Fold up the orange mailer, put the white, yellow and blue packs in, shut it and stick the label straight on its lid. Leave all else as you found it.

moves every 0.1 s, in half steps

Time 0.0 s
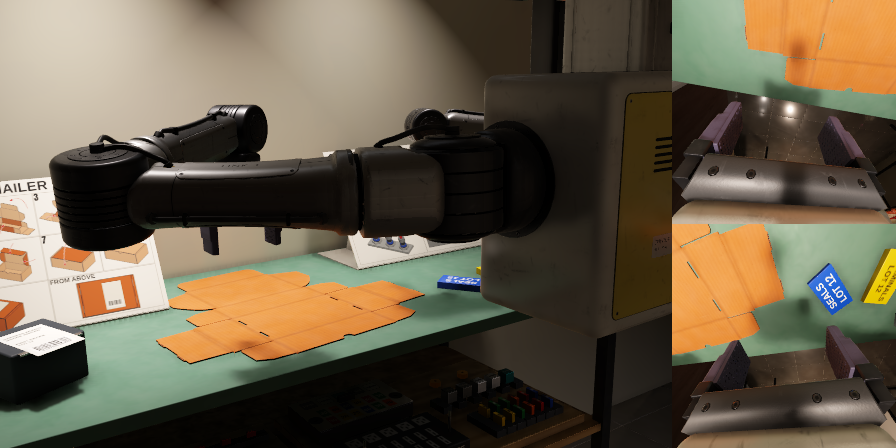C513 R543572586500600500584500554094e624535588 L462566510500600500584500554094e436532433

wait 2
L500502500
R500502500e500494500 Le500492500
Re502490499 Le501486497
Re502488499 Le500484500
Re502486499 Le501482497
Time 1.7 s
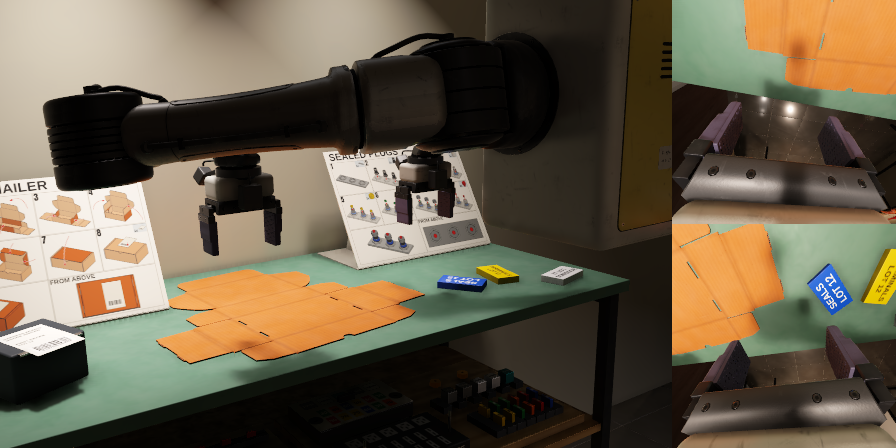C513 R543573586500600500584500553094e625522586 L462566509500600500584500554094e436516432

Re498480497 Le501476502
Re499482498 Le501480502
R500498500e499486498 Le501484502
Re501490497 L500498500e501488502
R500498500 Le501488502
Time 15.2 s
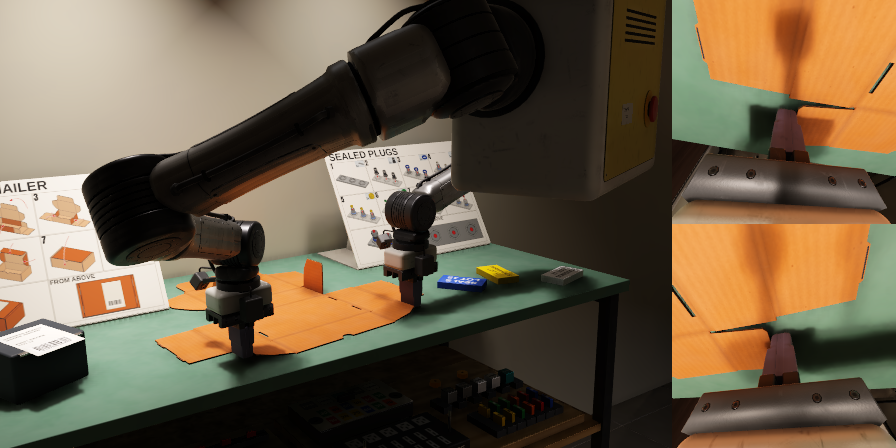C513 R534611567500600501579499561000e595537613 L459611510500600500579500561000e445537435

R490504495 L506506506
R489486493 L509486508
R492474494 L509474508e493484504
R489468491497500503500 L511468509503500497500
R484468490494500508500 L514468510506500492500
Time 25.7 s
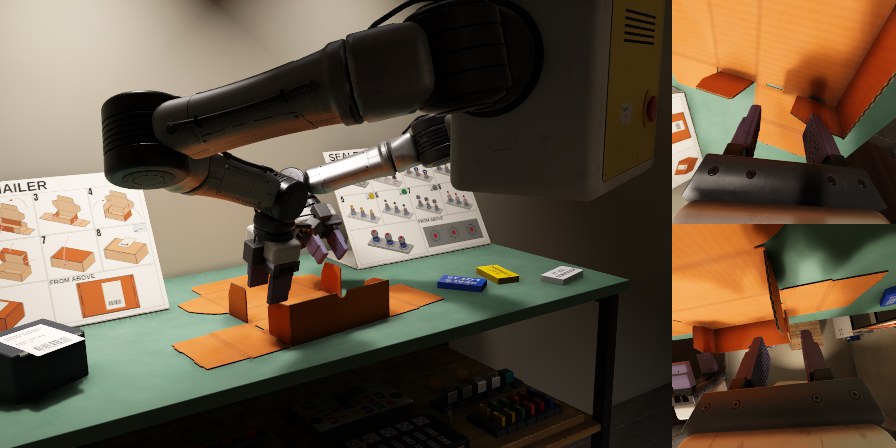C513 R495591590544568442580500561040e552534601 L468593535484597520559526424053e442519457

R458514553497500499500
R476532531499500498486
R501548502
R517556480
R520544479
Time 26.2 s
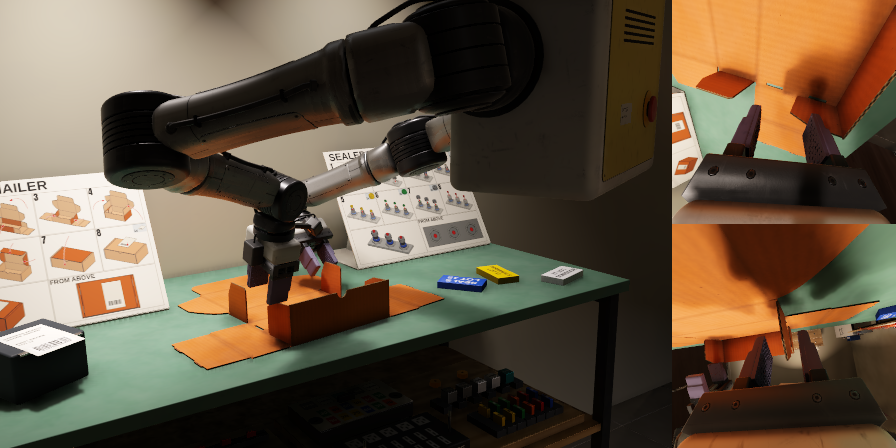C513 R492600594545567441580500560034e539537589 L467593535484597520559526424053e442519457

R514524485500500500466
hold
hold
hold
hold
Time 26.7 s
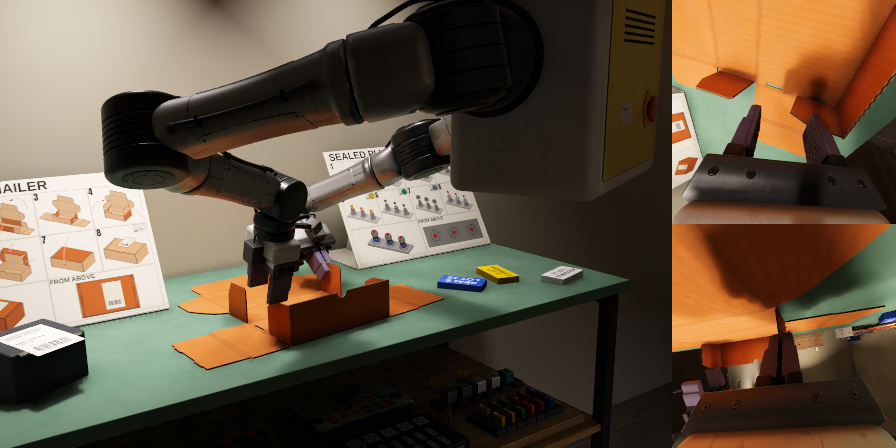C513 R493602592545567441580500560002e541539590 L468593535484597520559526424053e442519457

hold
hold
R505498496508500506500
R508492491519500515500
R511490488530500522500e575476568
R514488485536500526500
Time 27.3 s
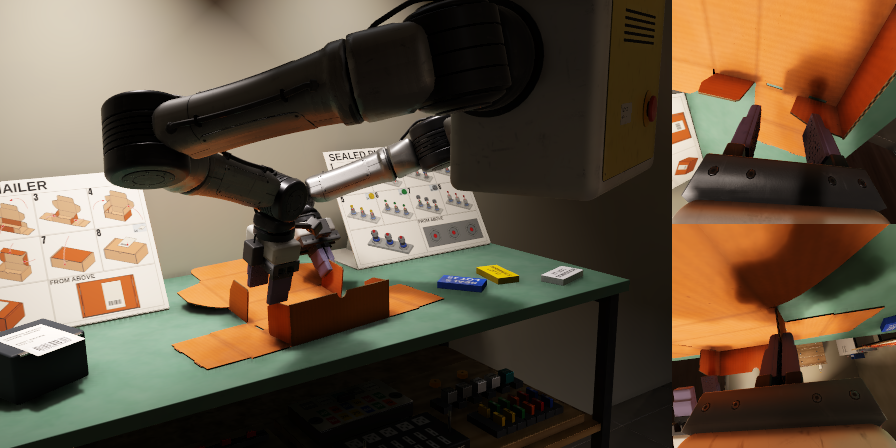C513 R494601591538578451580499561002e552536599 L468593535484597520559526424053e442519457

R517488480542500533500
R520488477545500536500
R521490474548498537500
R521494472548498537500
R522498472548498537500
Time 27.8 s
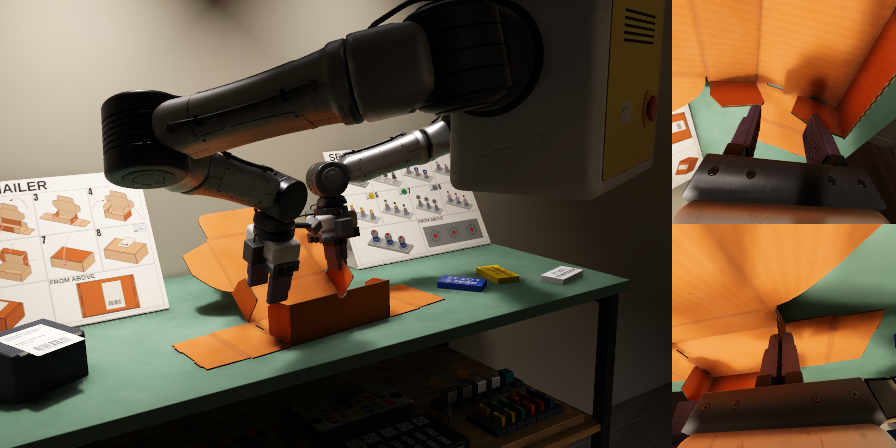C513 R498597586509599489580499560002e570529611 L467593535484596521559526424053e442519457

R522504472548498537500
R522508472549498535500
R522512472547498535500
R521516474546498533500e506526492
R519520475543500530500e498534486
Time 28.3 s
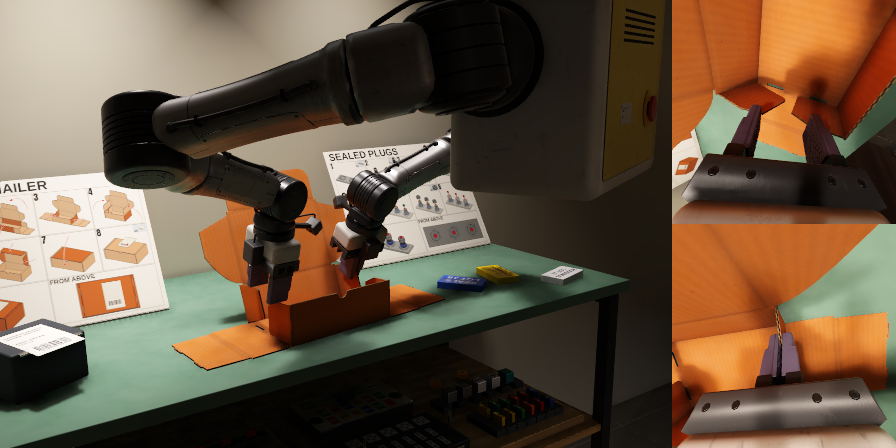C513 R504597579474591533579500561002e577532612 L468593535484597521559526424053e442519457

R515522481538500526500e494538483 L501510497494500496500
R512520486530500520500e496534482 L501512497489500491500
R508516491516500512500e496522489 L502516499483502487500
R505512496505500503500 L502516499478502484500
L501516497477500482500
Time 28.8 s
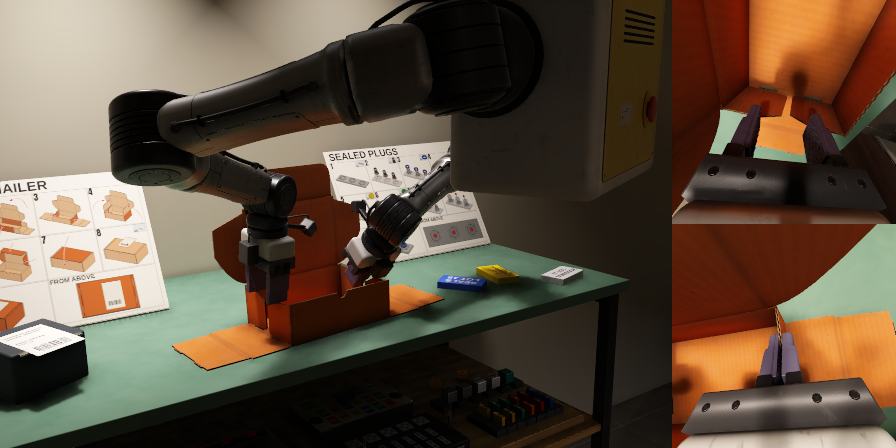C513 R506599576459574553580500561002e576539609 L467595536494600507561509421054e443519460

L503514497481500485500
L503510497488500489500
L503512497494500496500
hold
hold
R502510499497500497522 L502516493
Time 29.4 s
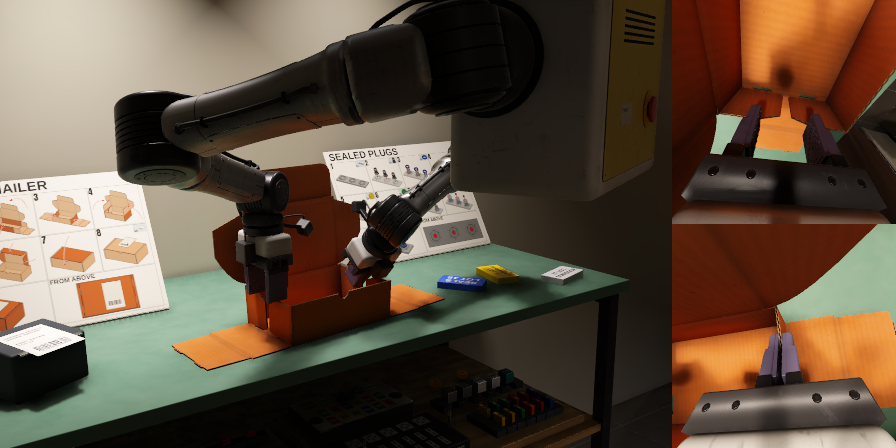C513 R506600575459574553580500561002e576539609 L467595536500600500561500421053e444519463

L501518491497498499500
hold
R504506499498500494500
R510492491
R517468480497500497500
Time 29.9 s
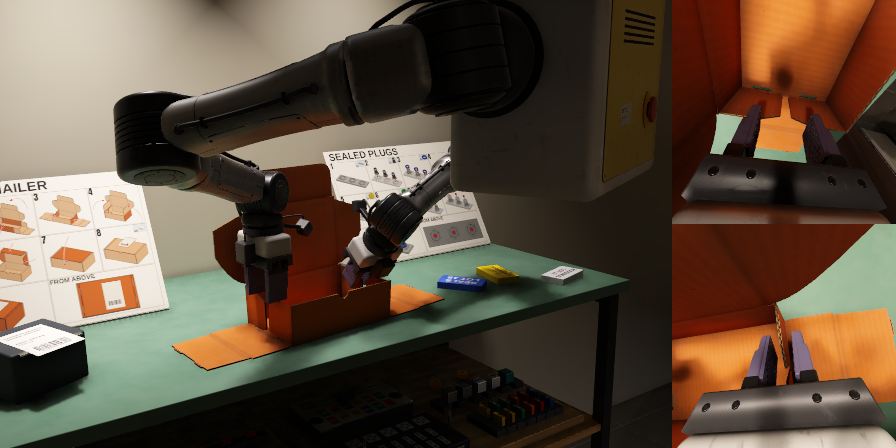C513 R507598574460575553579500561024e576539609 L467595535500600500562500421053e444520463

R529454474492500494500
R539452477484500488476
R544472494472500478500e533462523
R545496515460500469500e547456527
R543508524455500464500e555458527
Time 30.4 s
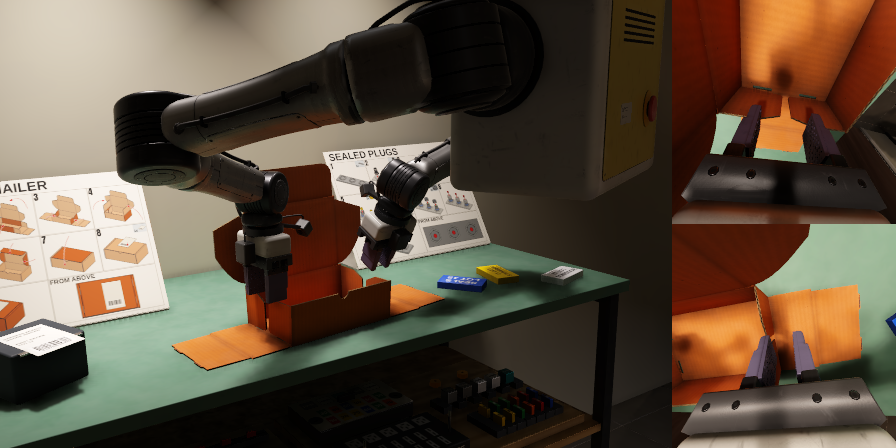C513 R517591573476591532579500561019e583532614 L467595535500600500562500421053e444519463

R546510525452500463500e553462521
R550512530457500465500
R554514537465500469500
R569520551478500478500
R580528565491500486500
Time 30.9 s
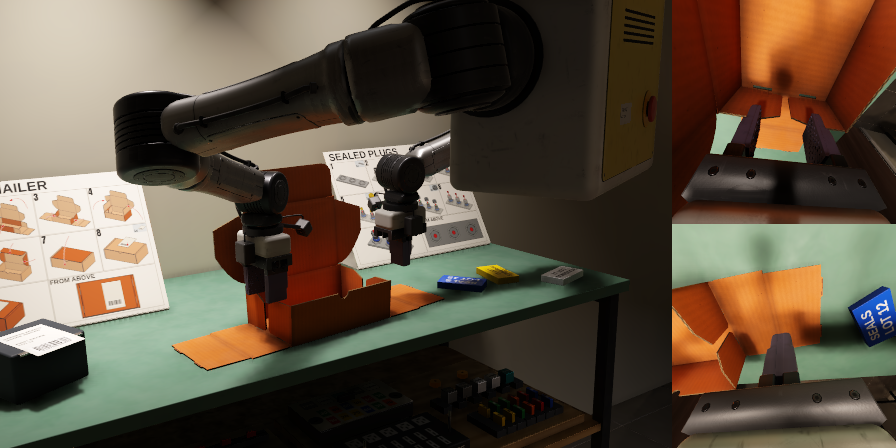C513 R532595584501600503579497561000e599524618 L467595535500600500562500421053e444520463

R583544568501500489500
R570554561504500492500
R546554540e530500497
R524544517e508504498
R508526504502500499500
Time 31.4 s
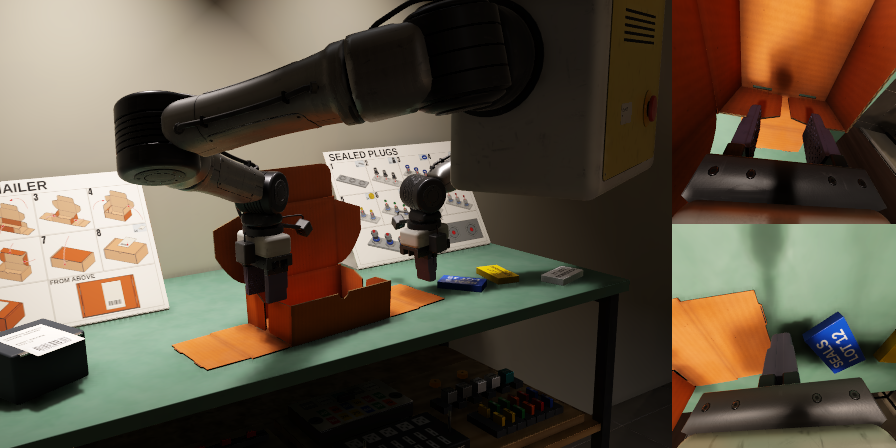C513 R545607596506600504579493561000e611523617 L467595535500600500562500421053e444519463

R504510499
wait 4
R503500497
hold
hold
hold
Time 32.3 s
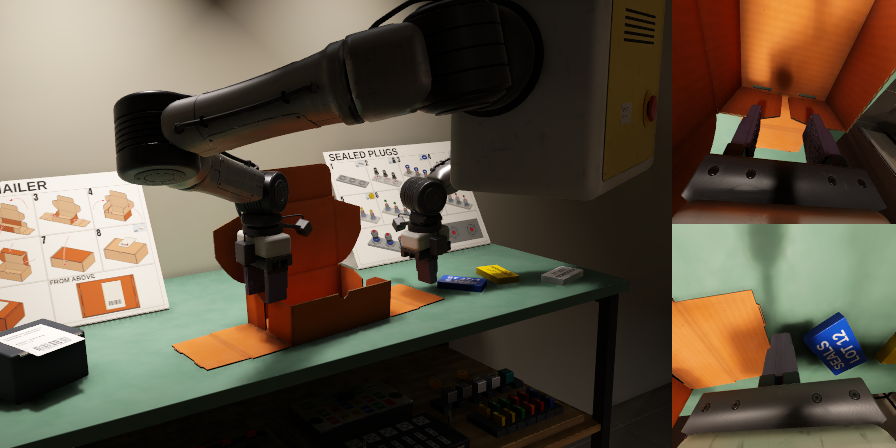C513 R545608595506600505579492561000e611523617 L467595535500600500562500421053e444519463

R503514495
R501526491498502501500
R499526490
R496520493
R491510490
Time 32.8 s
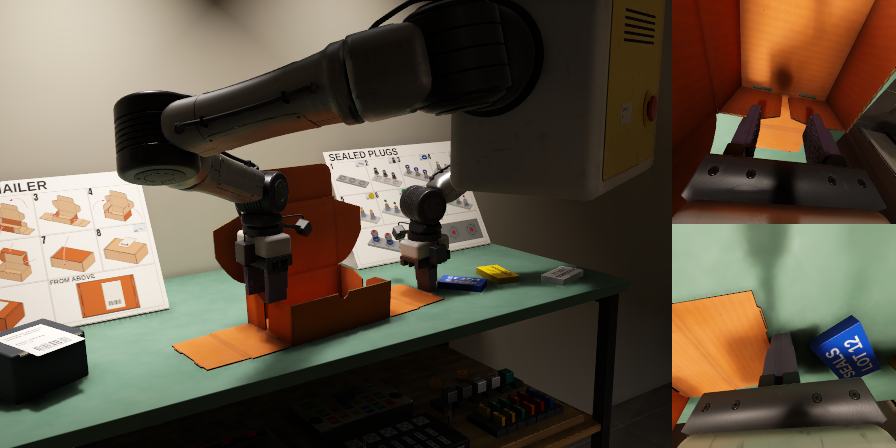C513 R545612594506600504579493561000e609526617 L467595535500600500562500421053e444519463

R490504489
R490498489
R493488492
R494476494
R493470492
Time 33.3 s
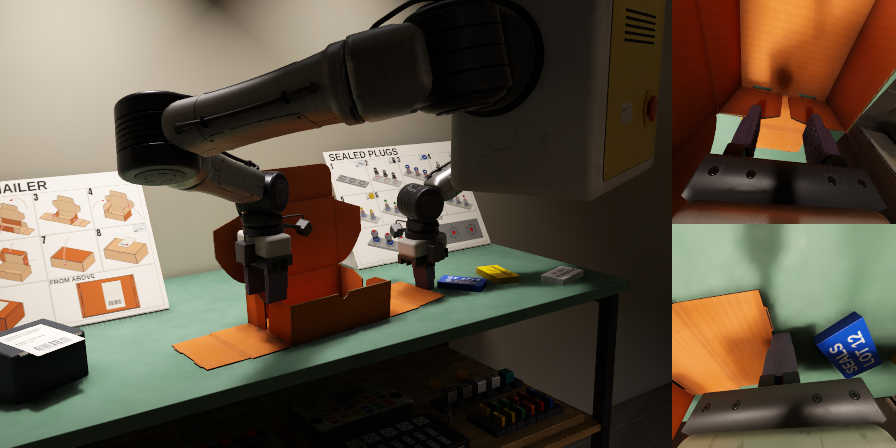C513 R544611593506600505579492560000e608526617 L467595535500600500562500421053e444519463

R491470490497500505500
R488470489494500508500
R485470486492500509500
R485476486492500509500
R499502496
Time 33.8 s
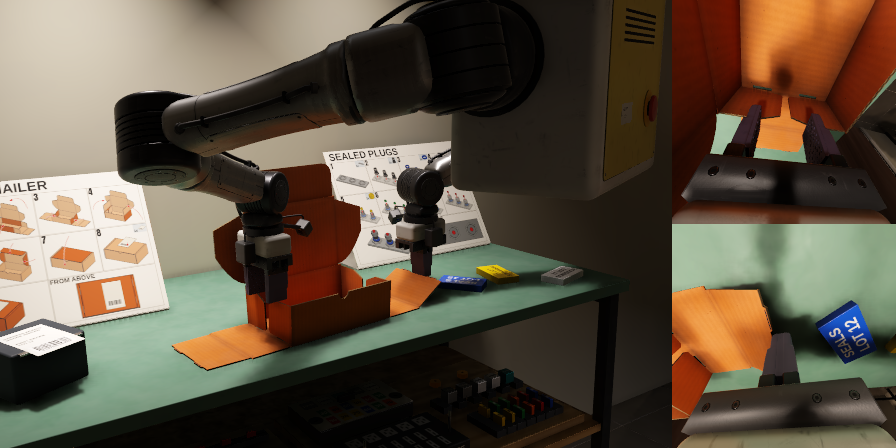C513 R542602591501600501580498560000e610523617 L467595535500600500562500421053e444519463

R513532508
R518548511
R514548506e501510497
R504534499
R494512494
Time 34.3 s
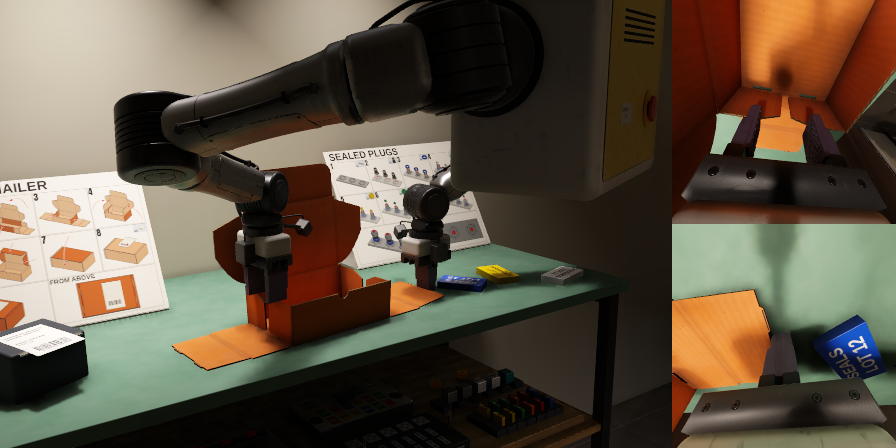C513 R544612593500600500580500560000e611525617 L467595535500600500562500421053e444519463

R493490492
R493476492499500503500
R491470490494500508500
R487468487490500514500
R482470485487500519500
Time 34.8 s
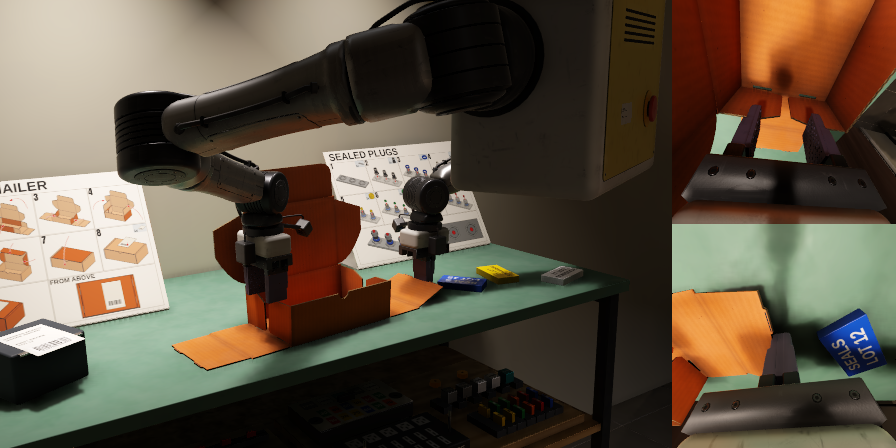C513 R542606592496600497579505560000e613523617 L467595535500600500562500421053e444519463

R477474480484500522500
R471478476479500526500
R466482471476500531500
R457486465475500533500
R462490468476500531540 L501518491
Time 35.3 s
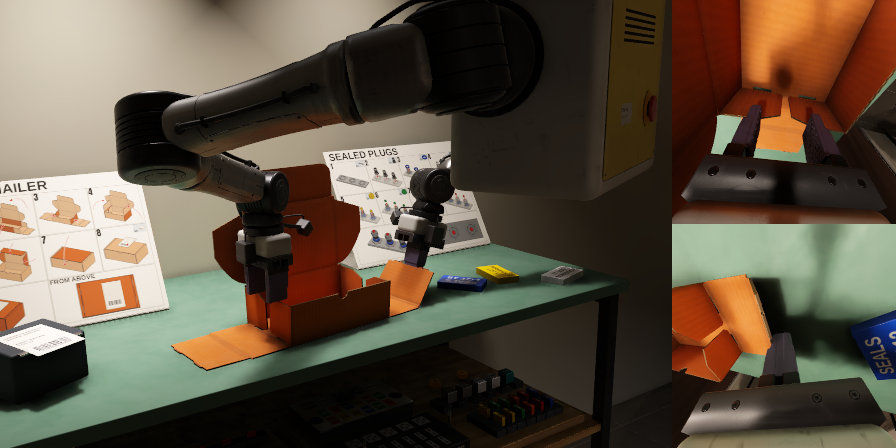C513 R535601586473594479575535557000e618521616 L467595536500600500562500421053e444519463

R479492480481500525500
R490494489487500517540
R482486483492500509540
R471474476497500503540
R462472466501500502540e466502507
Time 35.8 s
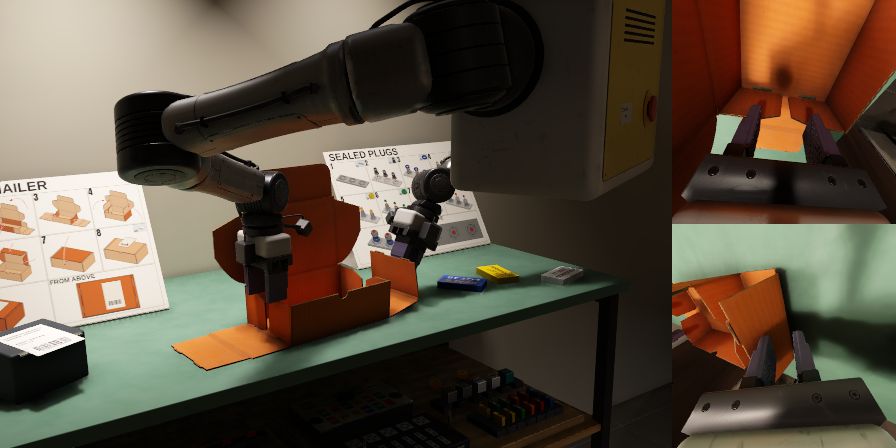C513 R529596582460587469569550552028e619522616 L467595535500600500562500421053e444519463

R457478463500500500537
R454486460
R454494460500500500513
R457500463503500497500
R460506467506500492487
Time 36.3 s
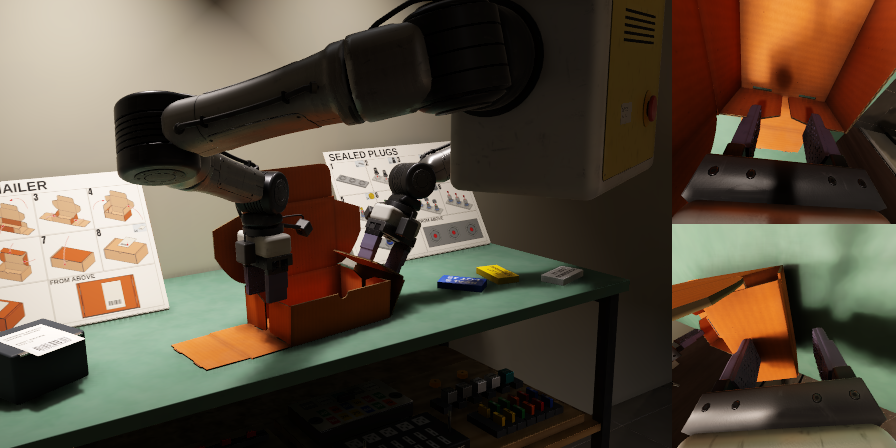C513 R518593573460587470569550552065e606526617 L467595535500600500562500421053e444519463

R463508470507500489500
R468510472510500486491
R476514478515500481500
R484518482519500475495e426506492
R493524490521500472500
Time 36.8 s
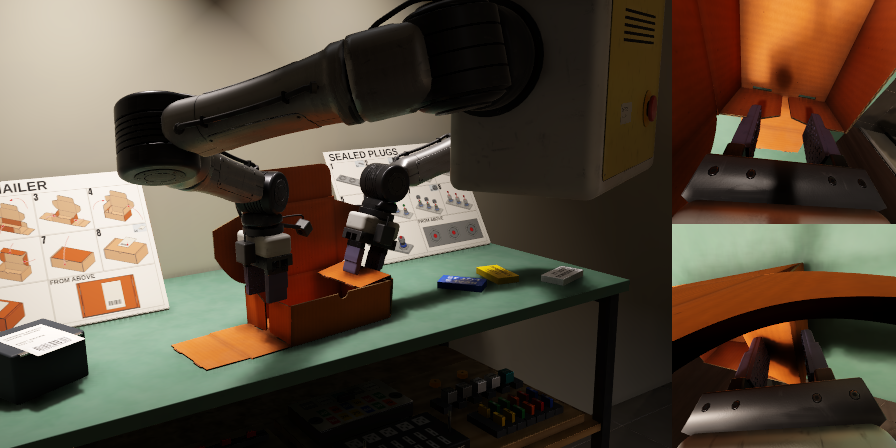C513 R509595566474595481576532557040e588530615 L467595535500600500562500421053e444519463

R499528496522500470500
R504530499522500470500
R504530499519500473474
R506530498515500481500
R501530497508500491500
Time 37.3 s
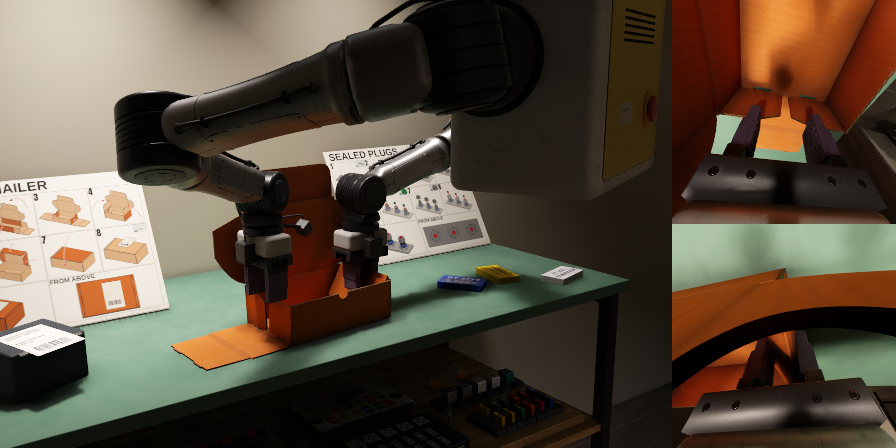C513 R509602567499600499580501560024e574532612 L467595536500600500562500421053e444519463

R500528494501500497500
R501528496
R506532498
R508530499498500501491
R508524499
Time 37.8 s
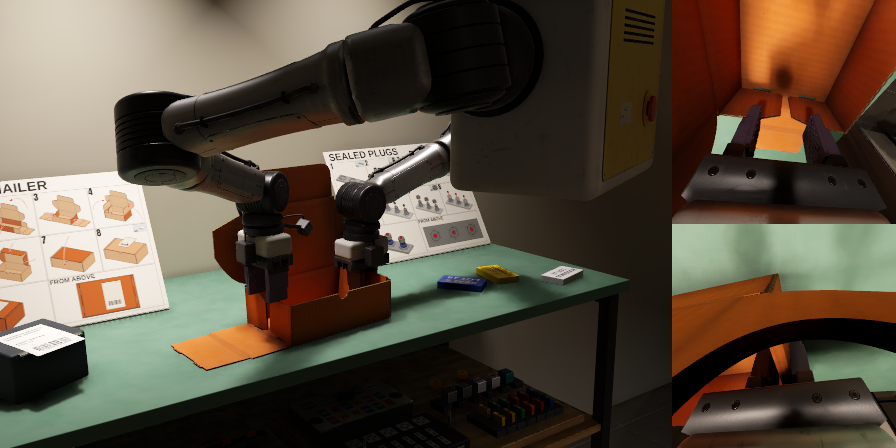C513 R510606568500600500580500561016e574534611 L467595536500600500562500421053e444520463

R508514498500500500500
hold
hold
R505506496
R505508496
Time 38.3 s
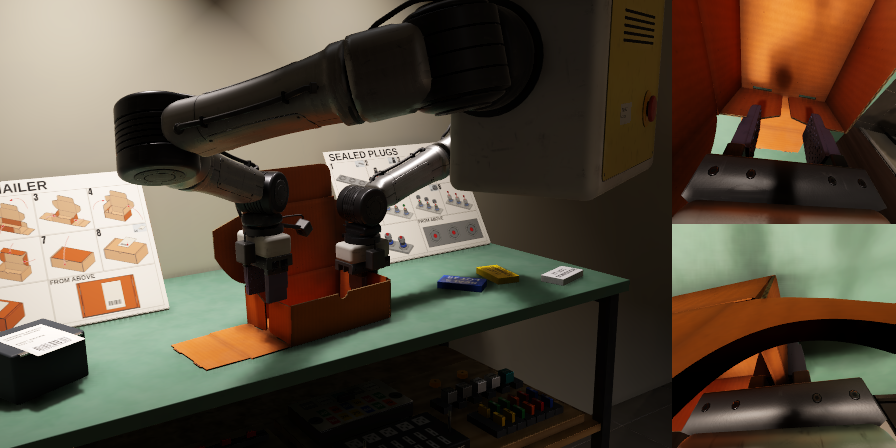C513 R511607568500600500580500560012e575534611 L467595535500600500562500421053e444520463

R508518498500500500496
R508528499
R508534498e499510496
R508536498
R508534498
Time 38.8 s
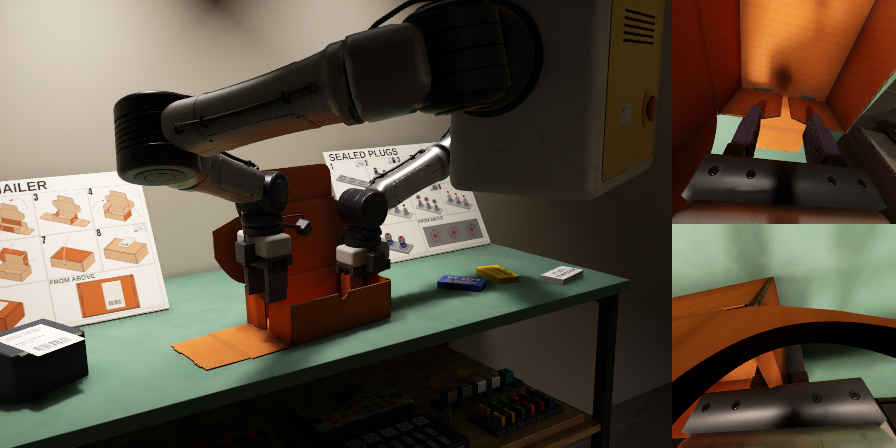C513 R511609569500600500580500560009e574534611 L467595535500600500562500421053e444520463

R508532498
hold
hold
R506532498500500500512 L501500491
R502534499 L501486489499494498460
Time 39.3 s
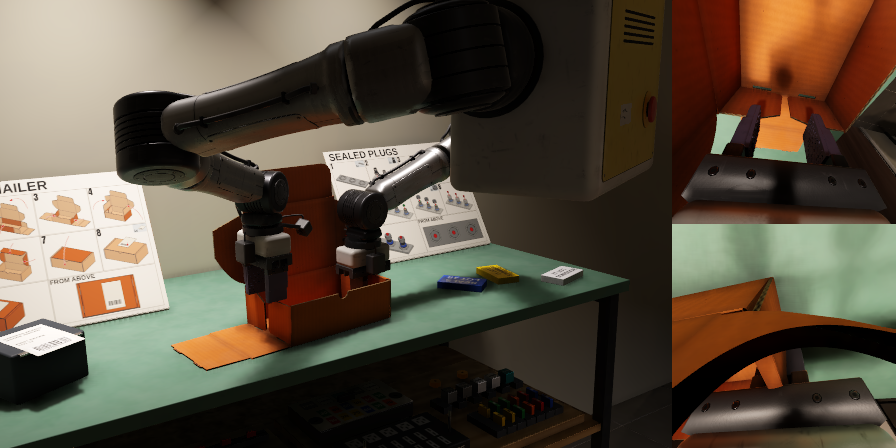C513 R511609568500600500580500560011e574535611 L467594535500600499562499422054e444519462

L494474487500480500460
L481470485500466500460e490478482
R504534501503500495500 L474482479500454500460
R507536502505500490500 L471494476500446500500
R509536503506500487500 L471502474498444501460
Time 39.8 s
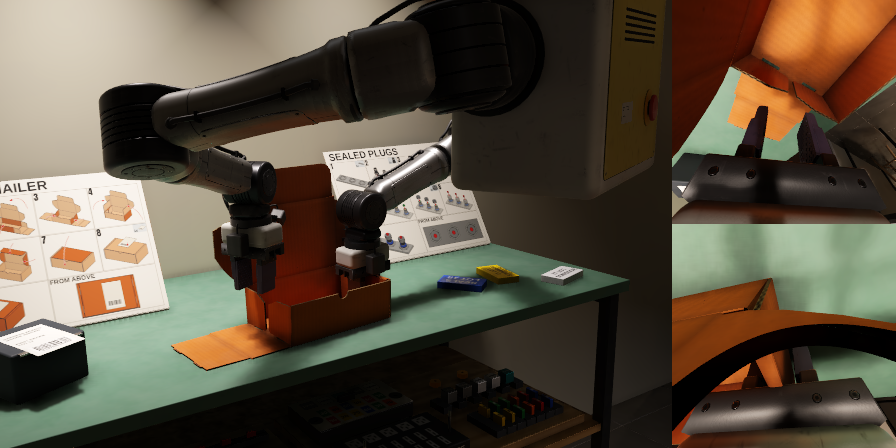C513 R511609569503600503580496560021e573534610 L462590531501600500587499451034e441517457

R509536503506500487500 L469502474498442501461
L469504476500442500500
L471504476500442500500
R504536501501500496500 L471502474500444500500e494500475
R504536499499500498497 L469502474500444500500
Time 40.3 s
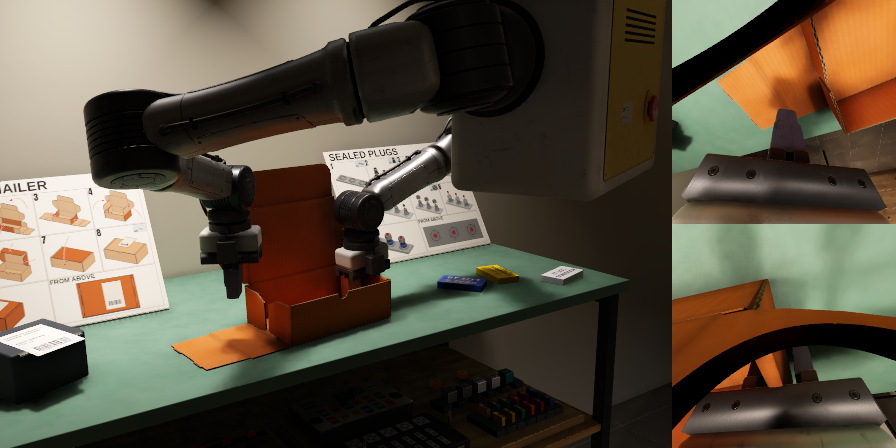C513 R512609569506600505579492560021e572534610 L455591525501600500600499497000e440518449

R503528495495500504500 L469502476501444502500
R502520493490500509500 L471504476498444501500
R504516494492500509500 L473504475498444501500
R505512496495500504500 L470506472500444500500
R505510496498500501488 L462516466499454503500e498500473
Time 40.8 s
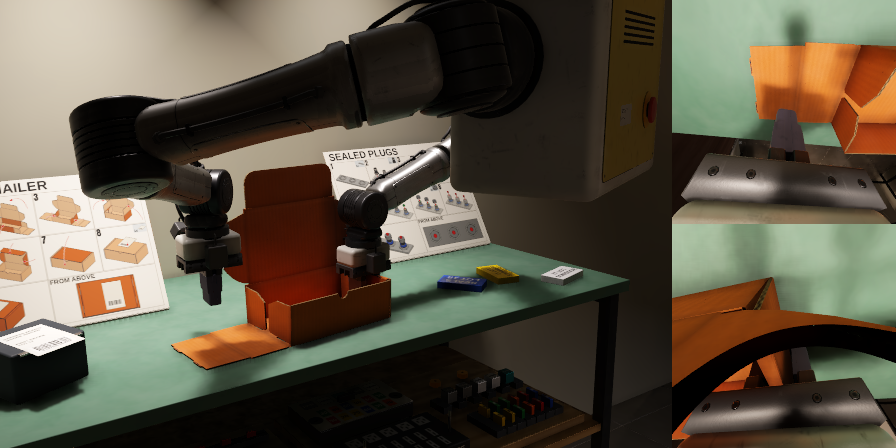C513 R511609569500600500580500560014e575535611 L445592518500600500586500552000e439520442

R506508498 L451530459496468506500
L444550457494484508500
L448568456494494508500
L465566469
L484550484
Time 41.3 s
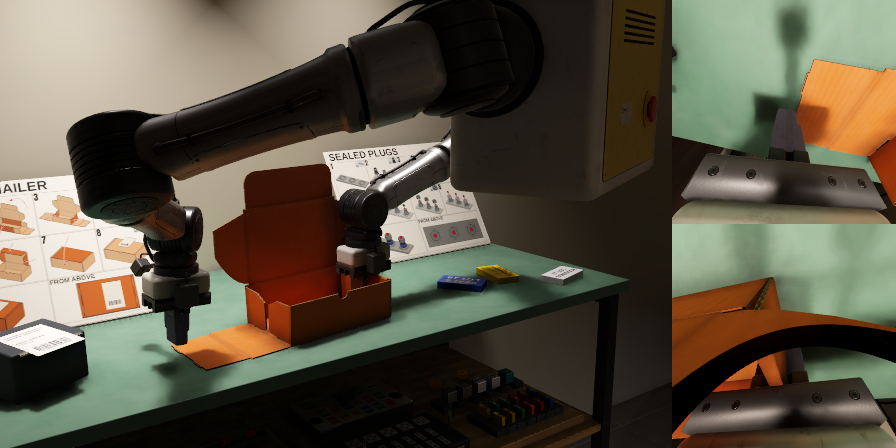C513 R511609569500600500580500560009e575534611 L433605509495600496579507561000e440524437

R506508498 L496528495
hold
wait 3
L504502499
hold
L504504499
